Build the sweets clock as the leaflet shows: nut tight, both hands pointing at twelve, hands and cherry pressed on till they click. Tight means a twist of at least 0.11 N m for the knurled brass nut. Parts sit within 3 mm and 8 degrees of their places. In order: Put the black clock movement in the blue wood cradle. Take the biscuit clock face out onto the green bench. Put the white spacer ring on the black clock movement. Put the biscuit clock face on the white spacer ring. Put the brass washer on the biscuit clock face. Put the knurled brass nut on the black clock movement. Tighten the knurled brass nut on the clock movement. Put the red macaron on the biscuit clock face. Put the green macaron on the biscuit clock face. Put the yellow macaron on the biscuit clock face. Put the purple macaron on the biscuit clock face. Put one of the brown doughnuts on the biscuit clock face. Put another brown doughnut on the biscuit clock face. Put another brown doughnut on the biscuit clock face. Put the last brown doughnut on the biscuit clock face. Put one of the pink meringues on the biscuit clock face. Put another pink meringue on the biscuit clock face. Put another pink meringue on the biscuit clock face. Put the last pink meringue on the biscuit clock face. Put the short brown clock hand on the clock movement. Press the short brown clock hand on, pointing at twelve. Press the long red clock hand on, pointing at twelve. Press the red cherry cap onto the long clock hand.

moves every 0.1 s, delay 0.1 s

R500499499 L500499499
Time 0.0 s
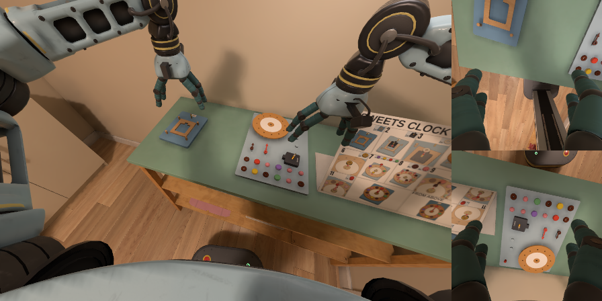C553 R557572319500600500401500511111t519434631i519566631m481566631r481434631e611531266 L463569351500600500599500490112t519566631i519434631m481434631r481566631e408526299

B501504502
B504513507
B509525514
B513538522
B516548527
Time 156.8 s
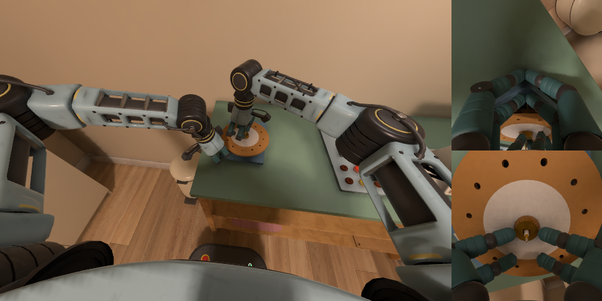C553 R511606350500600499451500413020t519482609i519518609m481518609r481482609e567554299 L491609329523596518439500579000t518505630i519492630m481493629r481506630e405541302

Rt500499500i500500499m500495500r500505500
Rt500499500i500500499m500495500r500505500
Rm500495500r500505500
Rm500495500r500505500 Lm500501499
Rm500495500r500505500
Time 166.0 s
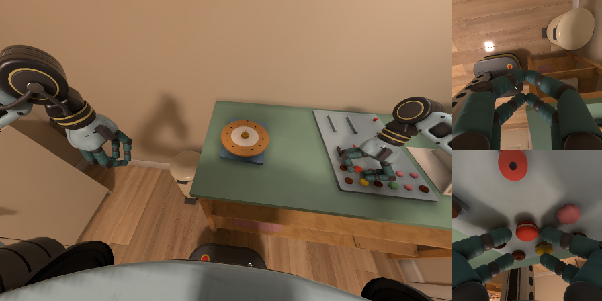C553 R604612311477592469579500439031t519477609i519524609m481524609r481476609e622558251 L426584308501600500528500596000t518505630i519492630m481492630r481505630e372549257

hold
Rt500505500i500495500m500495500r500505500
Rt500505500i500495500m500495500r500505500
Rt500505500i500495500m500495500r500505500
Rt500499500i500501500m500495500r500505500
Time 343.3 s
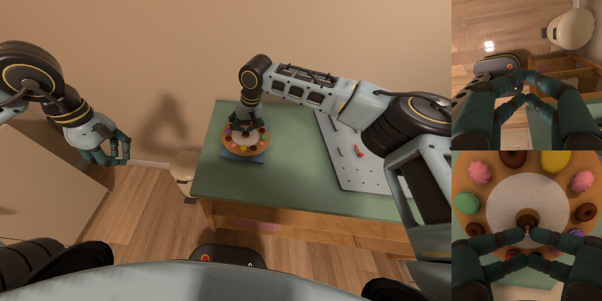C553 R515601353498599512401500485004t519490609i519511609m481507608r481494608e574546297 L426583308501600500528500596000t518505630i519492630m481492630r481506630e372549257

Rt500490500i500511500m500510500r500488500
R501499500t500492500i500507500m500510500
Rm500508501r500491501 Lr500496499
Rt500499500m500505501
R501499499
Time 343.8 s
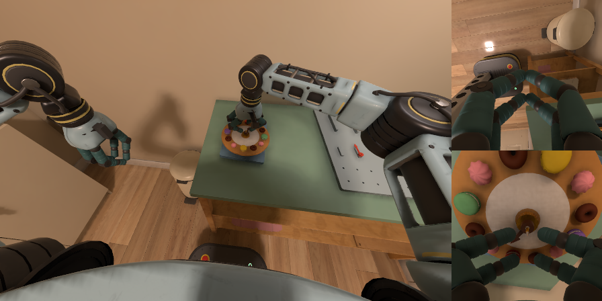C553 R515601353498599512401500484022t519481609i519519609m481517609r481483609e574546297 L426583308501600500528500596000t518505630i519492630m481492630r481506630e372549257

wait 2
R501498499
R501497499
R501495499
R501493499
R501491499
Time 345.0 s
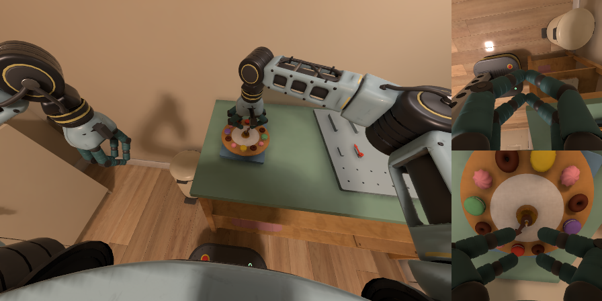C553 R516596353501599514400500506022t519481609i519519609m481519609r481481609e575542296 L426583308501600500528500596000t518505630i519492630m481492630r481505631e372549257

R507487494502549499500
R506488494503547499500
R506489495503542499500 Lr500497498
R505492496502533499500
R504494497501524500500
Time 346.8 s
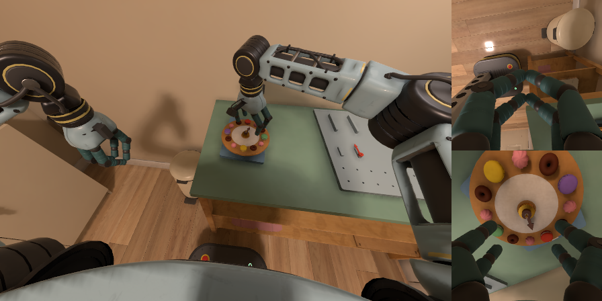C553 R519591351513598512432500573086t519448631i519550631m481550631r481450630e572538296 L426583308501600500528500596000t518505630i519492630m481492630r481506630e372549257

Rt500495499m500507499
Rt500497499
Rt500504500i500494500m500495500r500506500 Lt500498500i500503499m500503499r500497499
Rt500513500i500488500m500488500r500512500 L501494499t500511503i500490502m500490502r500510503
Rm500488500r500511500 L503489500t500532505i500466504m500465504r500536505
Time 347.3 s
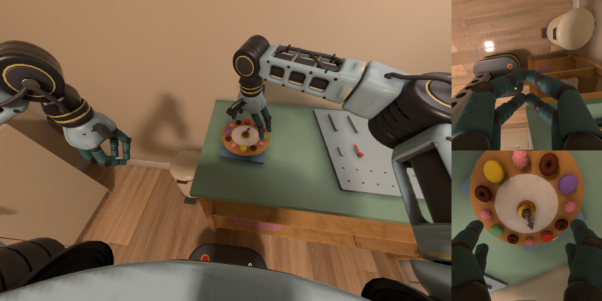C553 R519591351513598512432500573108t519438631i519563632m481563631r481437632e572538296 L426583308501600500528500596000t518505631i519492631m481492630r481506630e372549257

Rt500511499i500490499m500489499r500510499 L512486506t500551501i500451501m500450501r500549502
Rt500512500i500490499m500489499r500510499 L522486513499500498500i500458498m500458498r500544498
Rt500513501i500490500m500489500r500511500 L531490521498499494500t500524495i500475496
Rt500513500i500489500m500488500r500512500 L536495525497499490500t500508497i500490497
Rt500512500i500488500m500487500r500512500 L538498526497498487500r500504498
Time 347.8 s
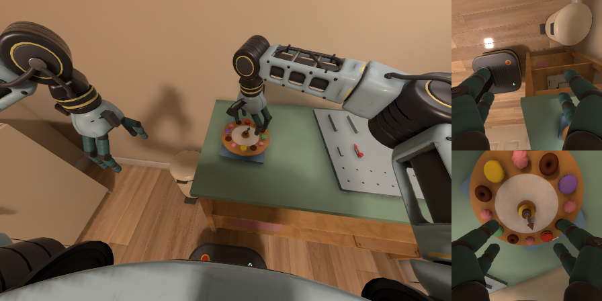C553 R519591351513598512432500573068t519461631i519545631m481543631r481456631e572538296 L434578314506600498527501596100t518558631i519442631m481442631r481558632e375544267

Rt500512500i500489500m500488500r500512500 L539499526496498484500m500499500
Rt500512500i500489500m500488500r500512500 L539499527496498483500
Rt500511500i500488500m500488500r500512500 L539500527496498482500m500501500r500499500
Rt500506500i500488500m500488500r500512500 L539500527497498482500
Rt500503500i500489500m500495500r500505500 L539501527497498482500
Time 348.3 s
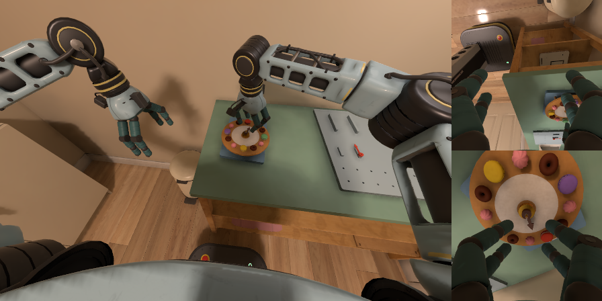C553 R519591350513598512432500573034t519478631i519528631m481526631r481473631e572538296 L450578325528596492525501597101t518559631i519441631m481442631r481558631e381543278

Rt500501500i500494500m500495500r500505500 L539500527497497482500e515500522
Rt500503499i500497499m500497499r500503499 L539500527497497482500e515501521
Rt500506498i500494498m500492498r500509498 L539500527497497481500e516502521
Rt499500500i500499500m500499500r500502500 L539501527497497481500
Rt500498501 L539501527497498481500
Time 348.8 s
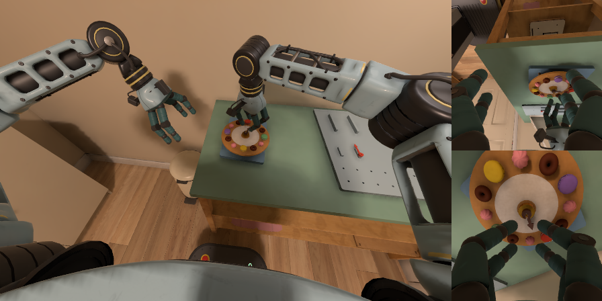C553 R519591350513598512432500573021t518482630i519520630m481519630r481481630e572538296 L467578336551585487522501598101t518559631i519441631m481442631r481558631e388543287

Rt500497501 L539501527497497482500
L539501528497497482500
L540502527498497482500
L539502527498497483500i500501500
L539502526498497484500
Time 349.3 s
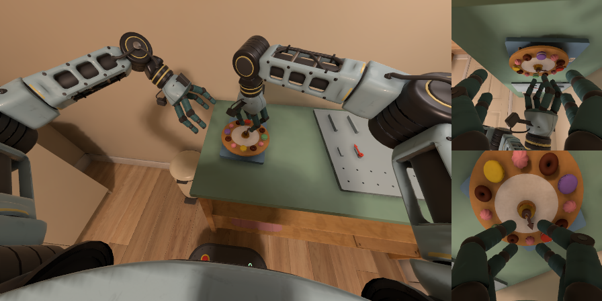C553 R519591350513598512432500573026t518479631i519521631m481521631r481479631e572538296 L482578347569571485520501598101t518559631i519441631m481442631r481558631e395546295

L535501524499498488500
L531500520499498492500
L523500515500499495500
L516499509
L509500505
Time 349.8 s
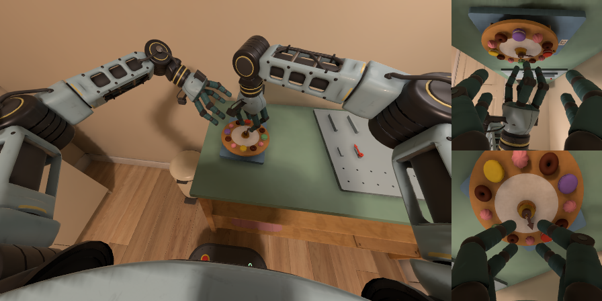C553 R519591350513598512432500573026t518479631i519521631m481521631r481479631e572538296 L494579355578560485519501598100t518559631i519442631m481442631r481558631e405551302

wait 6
L501499498
hold
hold
hold
L504503498500499500500
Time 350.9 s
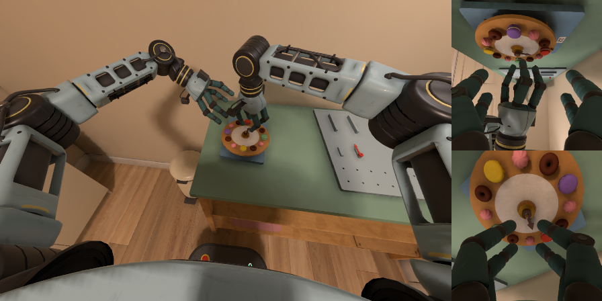C553 R519591350513598512432500573026t518479631i519521631m481521631r481479631e572538296 L496579356579560485518500598100t518559631i519442631m481442631r481558631e407551303

L508507496
L515513495
L521516494
L525520494
L526522494
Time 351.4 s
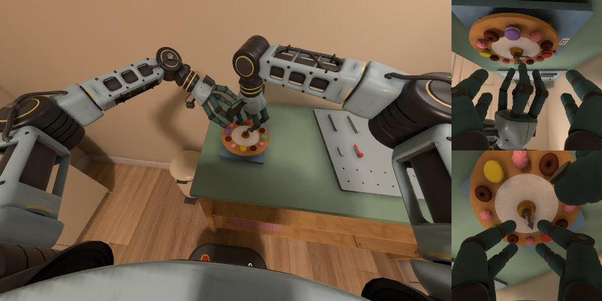C553 R519591350513598512432500573026t518479631i519521631m481521631r481479631e572538296 L502584355579560486518501598100t518559631i519442631m481442631r481558631e409553304

L525523494
L522523495
L519521495
L514519496
L510516497
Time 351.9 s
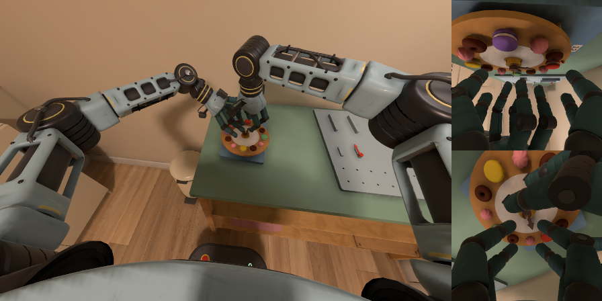C553 R519591350513598512432500573026t518479631i519521631m481521631r481479631e572538296 L511593353579560486518501598100t518559631i519442631m481442631r481558631e414557306

L506513498
L504510498
L503507498
L502505499
L501503499
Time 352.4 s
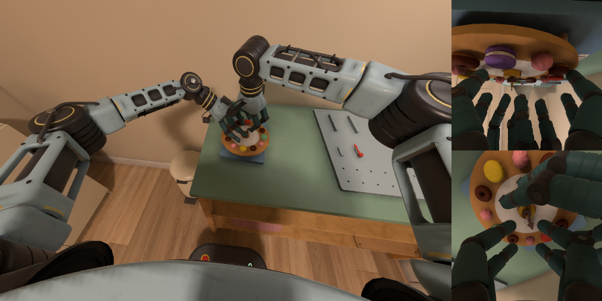C553 R519591350513598512432500573026t518479631i519521631m481521631r481479631e572538296 L513597353579560486517500598100t518559631i519442631m481442631r481558631e415559307

L501502499
L501502499
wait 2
R500503499
R500507499499500500500 Lt500499500i500500501
R500511499
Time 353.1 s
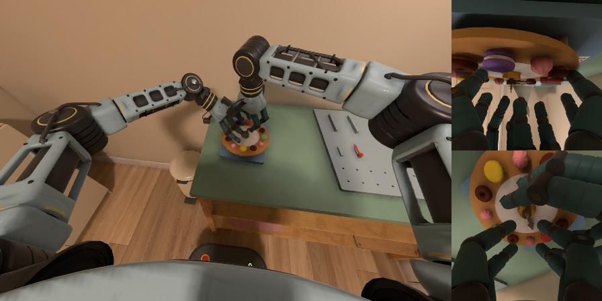C553 R519591350513598512432500573026t518479631i519521631m481521631r481479631e572538296 L513598353579560486517501598101t518559631i519442631m481442631r481558631e416559307

R500513499
R500512499
R500511499
R500508499
R501506499
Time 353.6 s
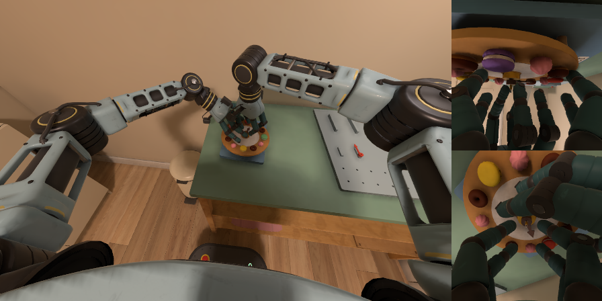C553 R519596350513598512432501573026t518479631i519521631m481521631r481479631e572541297 L513598353579560485517501598100t518558631i519442631m481442631r481558631e416559307

R501504499 Lt501500501
hold
hold
hold
R500500499t500505500i500495500m500495500r500505500 Li500501500m500502500r500498500
L501502498t500496501i500507502m500508502r500492502
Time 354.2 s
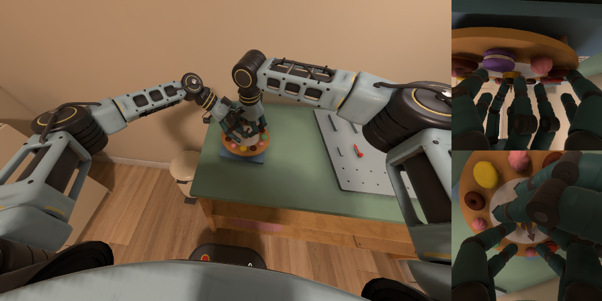C553 R519598350513598512432501573026t518479631i519521631m481521631r481479631e572542297 L513598354579560486517501598101t519559632i519442631m481442631r481558631e416559307

Rt500505500i500495500m500495500r500505500 Lt500492501i500513502m500513502r500487502
Rt500505500i500495500m500495500r500505500 Lt500493501i500512502r500490502
Rt500505500i500495500m500495500r500505500 Lt500494501i500510502m500505501r500495501
Rt500505500i500495500m500495500r500505500 Lt500496501i500506501m500498500r500501500
Rt500501500i500494500m500495500r500505500 Lt500497501i500504501m500495499r500505499
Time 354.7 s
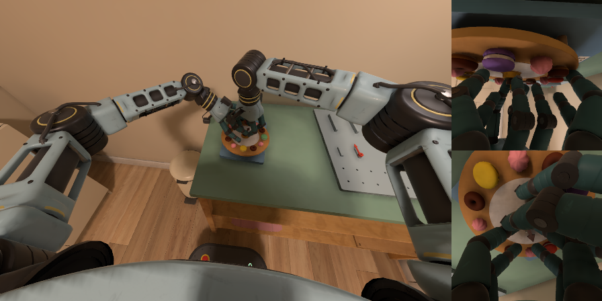C553 R519598350513598511432501573013t518486632i519515631m481514631r481486631e572542297 L513598353579560486517501598098t519558631i519444632m481454633r481547633e416559307

Rt500500499i500499499m500495500r500505500 Lt500498501i500502501m500494499r500506499
Ri500499499m500495500r500505500 Lt500499500i500501500m500494499r500506499
Rm500495500r500505500 Li500499500m500495499r500505499
Rt500506498i500491497m500495497r500506497
Rt500514494i500478490m500483490r500517490
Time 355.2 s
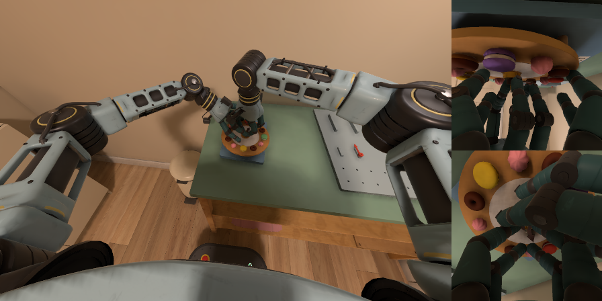C553 R519598350513598512432501573012t518485631i519514631m481507631r481493631e572542297 L513598353579560485517501598098t519559631i519444632m481446632r481553632e416559307

Rt500521489i500468481m500473481r500528481 Lt500500501i500499500m500498500r500502500
Rt500523488i500466479m500471479r500529479
Rt500522489 Lt500499500
Rm500472480 L501503498t500496500i500503500m500503500r500497500
Rr500528480 L502504498t500493500i500509501m500509501r500490501
Lt500492501i500511501m500512501r500488501
L502505498t500494502i500508502m500506501r500494501
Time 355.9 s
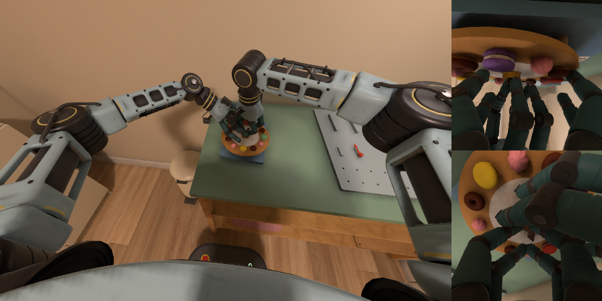C553 R519598350513598512432500573007t519488630i519512631m481505629r481495630e572542297 L513598353579560486517501598098t518558631i519444631m481449632r481551632e416559307

Lt500496501i500505501m500499500r500501500
Lt500497501i500503501m500495499r500505499
Li500502501m500495499r500506499
Lt501498501i500501501m500495499r500505499
Lr500504499
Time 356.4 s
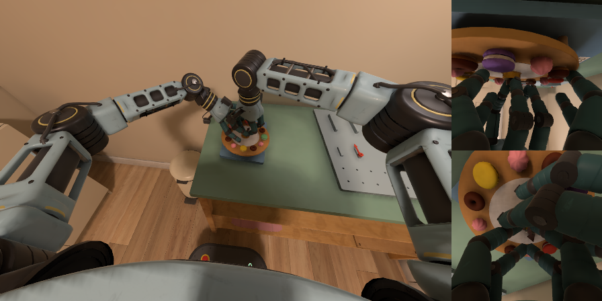C553 R519598350513598512432500573007t519488630i519512631m481505629r481495630e572542297 L513598354579560485517501599099t518558631i519444631m481448632r481551632e416559307

Lt501499500
Lt500499500i500500501m500498500r500502500
Lm500498500r500502500
Li500499500
R501499499
R501498499
R501497499
R501496499 L502505498
R500495499 L502506498
R500495498
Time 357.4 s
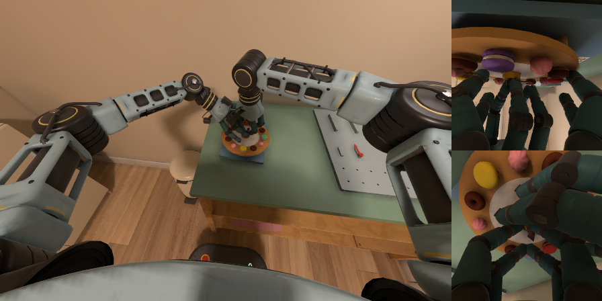C553 R519597350513598512432501573007t519488630i519512631m481505629r481495630e572541297 L513598354579560485517502598099t518558631i519443631m481444632r481556632e416559307

R500495499 Lm500498500r500502500
Rt500515492i500475484m500473481r500527481 Lm500500499r500500499
Rt500516491i500474482m500472480r500528480
Lr500499500
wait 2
Rt500514492i500477485m500475483r500525483
Rt500504498i500491494m500490493r500510493
Rt500492502i500508501m500508500r500492500
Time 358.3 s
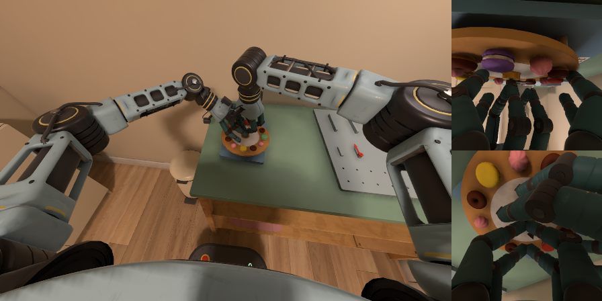C553 R519596350513598512432500573000t518493629i519506629m481505629r481495630e572541297 L513598354579560485517502598099t518558631i519443631m481445631r481556631e416559307

R501499499t500488502i500514502m500515501r500485501
Rt500487502i500516503m500514502
Rt500493502i500511502
Rt500498501i500504501m500504501r500496501
hold
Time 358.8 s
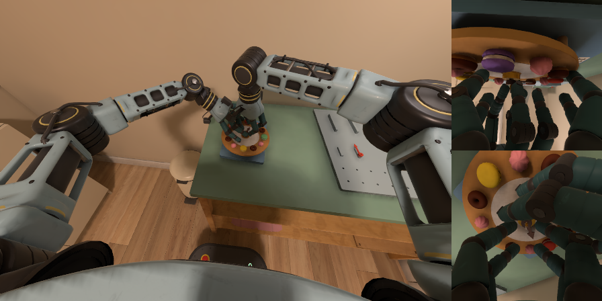C553 R519596350513598512432501573025t518480632i519521631m481520631r481480631e572541297 L513598354579560485517502598099t518558631i519443631m481445631r481556631e416559307

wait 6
R501499499
R501498499
R501497499
R501496499
R501496500501499500500
R501495501503496499500
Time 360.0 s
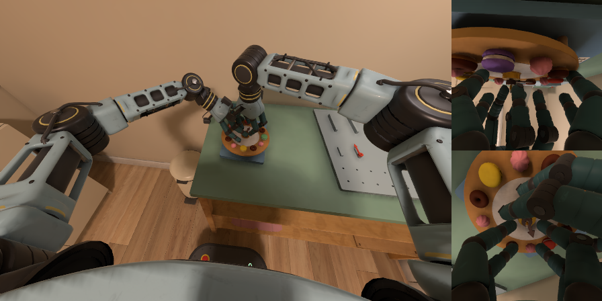C553 R519595350513598512432500573024t518480632i519521631m481520631r481480631e572540297 L513598354579560485517502598099t518558631i519443631m481445631r481556631e416559307

R501496503505492497500
R501497504508487494500e501492498
R502499506510483492500
R502500506512481491500
R503501507512480491500
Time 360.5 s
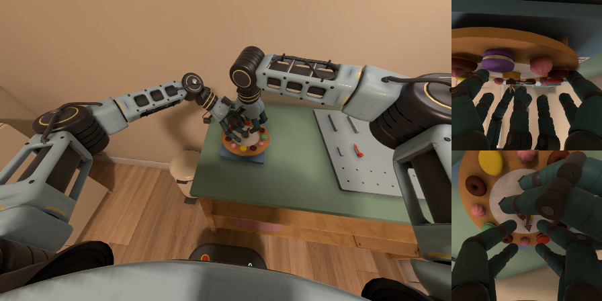C553 R519594353518595525420499559024t518480632i519521631m481520631r481480631e573538296 L513598354579560485517502598099t518558631i519443631m481445631r481556631e416559307

R502501506511481492500
R502502505509485494500
R501504503506490496500
R502506502504494498500
R501508500
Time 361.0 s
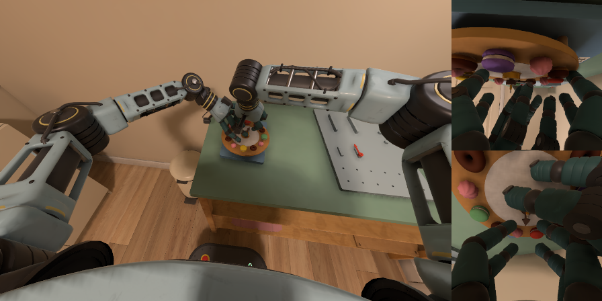C553 R519595355519590540410500543024t518480632i519521631m481520631r481480631e575537295 L513598354579560485517502598099t518558631i519443631m481445631r481556631e416559307

R501508500
R500508499
R501507499
R501505499
R501504499
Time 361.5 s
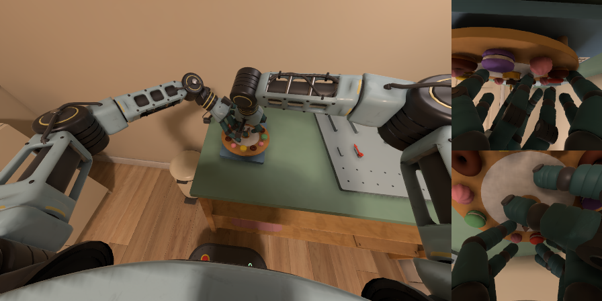C553 R520598355519589541409500541024t518480632i519521631m481520631r481480631e576538295 L513598354579560485517502598099t518558631i519443631m481445631r481556631e416559307

hold
R501503500
Ri500499500
Rt500500499
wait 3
Rt500504501i500495500m500495500r500505500
hold
Rt500504500m500495500r500505500
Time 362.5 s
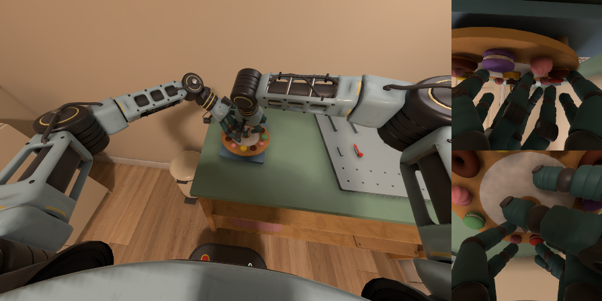C553 R520598355518589541409500541021t518481631i519519631m481518631r481482631e576539296 L513598354579560485517502598099t518559631i519444631m481445631r481556631e417559308

Rt500506500i500495500m500495500r500505500
Ri500495500m500495500r500505500
Rt500505500m500495500r500505500
Rt501505500i500495500m500495500r500505500
Rt501501500i500499500m500495500r500505500
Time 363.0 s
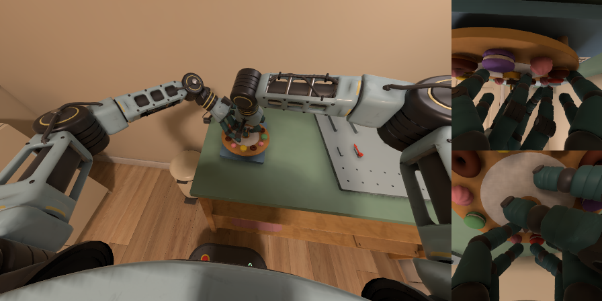C553 R520598355518589541409500541010t518487631i519514631m481511631r481488631e576539296 L513598354579560485517502598099t518559631i519444631m481445631r481556631e417559308

Ri500500499m500495500r500505500
Rt500503499i500497499m500499499r500502499
Rt500508497i500490496m500493496r500507496
Ri500489496m500492495r500508495
Rt501508497i500489496m500491496r500509496
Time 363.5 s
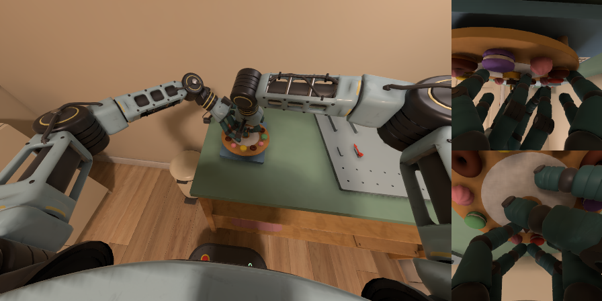C553 R520598355519589541409500541006t518489631i519512630m481506630r481494630e576539296 L513598354579560485517502598099t518559631i519444631m481445631r481556631e417559308

Rt501509497i500488496m500491496r500510496
R500503500t501510496i500487495m500489495r500511495
Ri500486494m500488494r500512494
Rt500511495i500485493m500487493r500513493
Rt500512495i500484493m500486493r500514493
Ri500483492m500485492r500515492
Rt501513494i500482492m500484491r500516491
Rt501514494i500481491m500483491r500517490
Rt501515493i500480490m500482489r500518489
Ri500480490m500480489r500519489
R501502501t501516493i500479489m500479488r500520488
R501501501t500516492i500479488m500478487r500521487 L502506498
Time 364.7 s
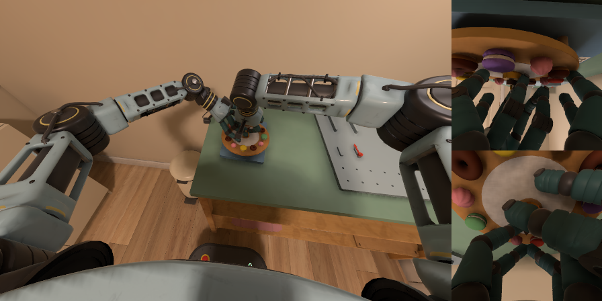C553 R519598355519589541409500541001t519491630i519509630m481505629r481495630e576539296 L513598354579560485517502598099t518559631i519444631m481445631r481556631e417559308

R501500502t500516492i500478487r500522486
R502499502i500477487m500477486r500523486
R502498502t499515492i500476485m500476484r500524484
R501498502501500501500i500475485m500475484r500525484
R501498502502500503500t499516492i500474484m500474483r500526483
R500498503503500504500t499517491i500473483m500473482r500527482
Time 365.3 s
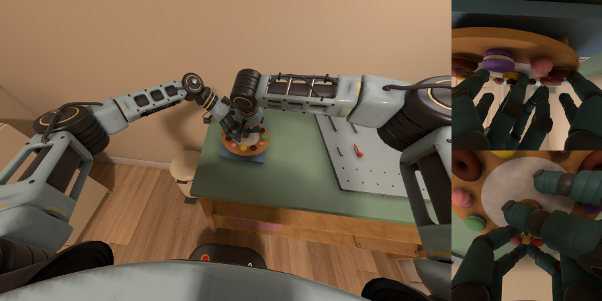C553 R519598355518590541409499541000t519493629i519508629m481505629r481495630e576539296 L513598354579560485517502598099t518559631i519444631m481445631r481556631e417559308

R499498503504501505500t499518490i500472482m500472481r500528480
R498498503504501505500
R498498502503500505500
R497498503503500505500
R497498503503500505500e504498498
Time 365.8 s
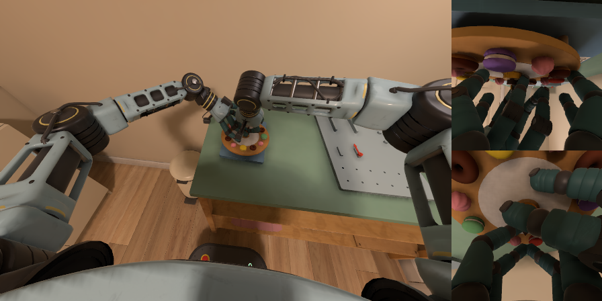C553 R519598356512589545409492541000t519495628i519502626m481504629r481496629e578539295 L513598354579560485517502598100t518559631i519443631m481445631r481556631e416559308

Ri500479486m500472481r500528481 Le500501500
R500499499502500502500t500513493i500485492m500479487r500521487
R500499499t500501502i500504505m500500502r500500502
hold
Rt500503501i500501503
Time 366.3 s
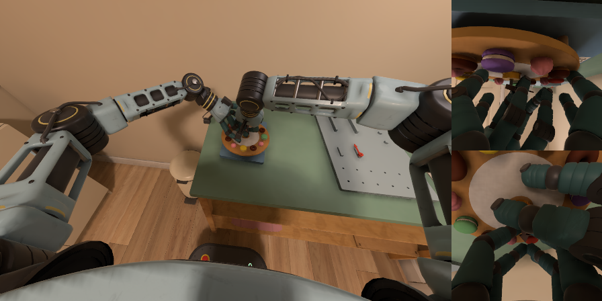C553 R518598356509588547409488541000t519492631i519504629m481506631r481494631e579539294 L513598354579560485517502598100t518559631i519443631m481445631r481556631e416559307

Rt500506497i500495498m500492496r500508496
Rt500512494i500485492m500482491r500518491
Rt500512494i500484492m500481491r500519491
Rm500482491r500518491
R500500499
R499500499i500486492m500482490r500519490
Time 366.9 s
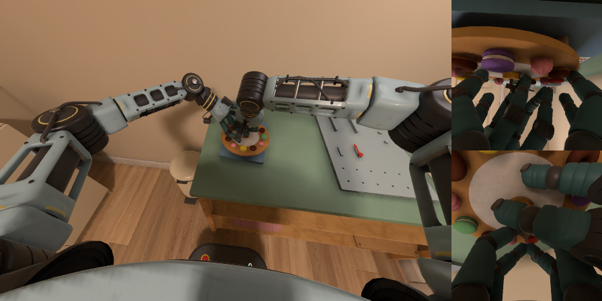C553 R518598356509588547409488541000t519494631i519504630m481505631r481495632e580539294 L513598354579560485517502598100t518559631i519443631m481445631r481556631e416559307

Rt500512495i500485492m500481490
Rt500512494r500520489
Rt500511495i500486493m500482491r500518491
Rt500512494i500484492m500481490r500519490
Rt500514493i500481489m500478487r500523487
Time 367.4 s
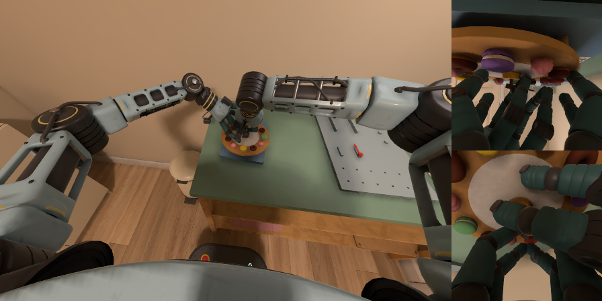C553 R518598356509588547409488541000t518494631i519504630m481505632r481495632e579539294 L513598354579560485517502598100t518559631i519443631m481445631r481556631e416559307

Rt500512494i500485492m500482490r500518490
Rt500504498i500496498m500494497r500506497 L501505498
Rt500494500i500508501m500506500r500494500 L501504498
Rt501487500i500514501m500513500r500487500 L500503498
L500502498
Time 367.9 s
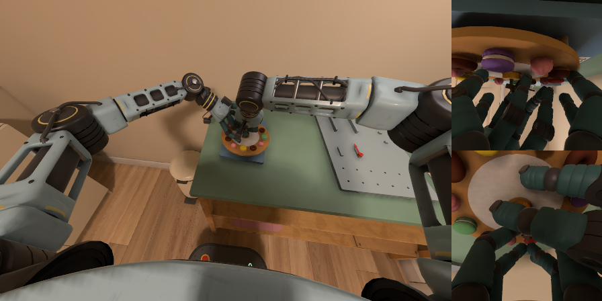C553 R518598356509588547409488541004t518489631i519510631m481510632r481490632e579539294 L513598354579560485517502598100t518559631i519443631m481445631r481556631e416559307

Rt501491500i500509500 L500501498
R501501499t500494501
Rt500495501 L499500499
Rt500495501r500499499
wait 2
Rt500496501
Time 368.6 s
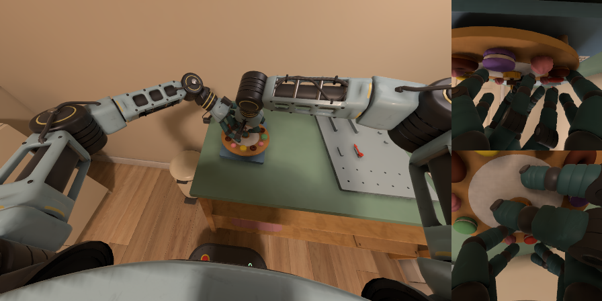C553 R518598355509588547410488541021t518481630i519519631m481519632r481481631e579538294 L513598353579560486517501599099t518558631i519443631m481445631r481556631e416559307

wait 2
R501500500 L500500498
R501499500t500497502 L500499499
R502497499 L500497499m500498501r500502500
R503495499 L500495499
R503490499 L499491499
R502486499t500502499 L498488499i500499500m500499500r500501500
R501482498t500503499 L496485499
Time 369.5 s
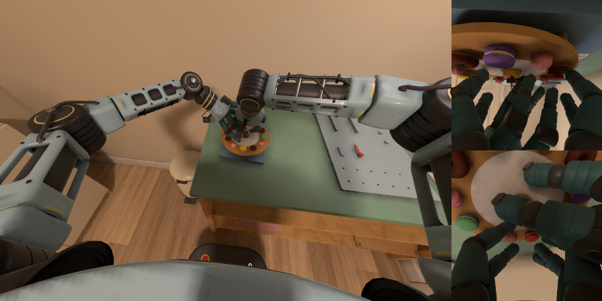C553 R518596355509588547409488541024t518478632i519519631m481519632r481481631e580537293 L513596353579560486517500598099t518558631i519443631m481442632r481558631e415558307

R501480498 L495483500
R501479499 L492483500
R501479499 L488482501
R501481499 L481480502
R501483499 L476476503t500501500
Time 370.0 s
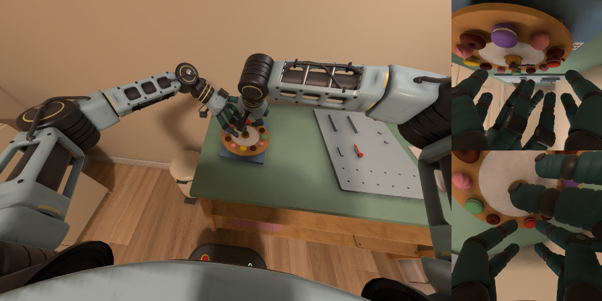C553 R518588355509588547409488541021t518481631i519519631m481519632r481481631e580534292 L509589354579560486517500599100t518558631i519442631m481442631r481558631e412555306

R500489499499500500500 L469472504
R500495499498499501500 L464469505
R499500498496498501500 L462468506
R499502498494497500500 L464470505
R499503498492495500500 L474478502
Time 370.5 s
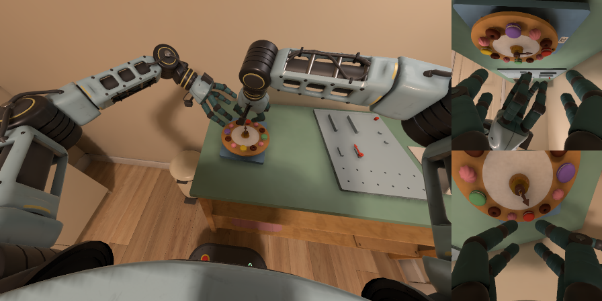C553 R518585355508589544409489540021t518481631i519519631m481519632r481481631e580534292 L496578356579560486517500599101t518559631i519442631m481442631r481558631e405550302

R499503497490494500500 L484488499
R498504497489493500500 L489495495
R498505496487492500500 L488498490501502501500
R498506496486492500500 L478499482501505505500
R498506496486492501500 L465499473503509510500e480489485
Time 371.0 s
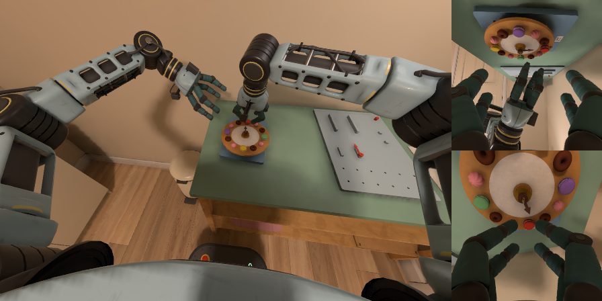C553 R518586354505595530406495533021t518481631i519519631m481519632r481481631e578536294 L488574355578560486518500598101t518559631i519442631m481442631r481558631e401549300

R497505496487492501500 L451498461505516518500
R498505496487492500500 L441498452508522524500
R498505496489493500500 L434498446511526529500
R499504497490494500500 L431498444513528531500
L430498443516529530500
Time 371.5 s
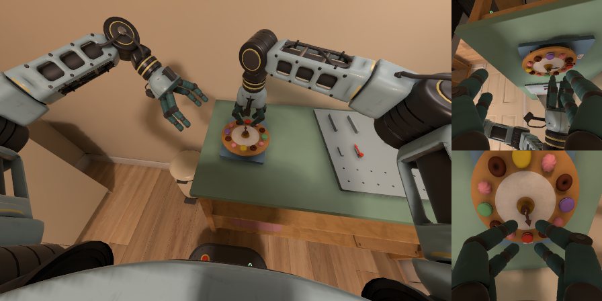C553 R517589353503599514403499523021t518481631i519519631m481519632r481481631e574538295 L469574340558578478538498592101t518559631i519442631m481442631r481558631e392544292

L429498443518530529500
L430500442520529528500
L432504444521528526500
L441513451519524521500
L454523461514519515500
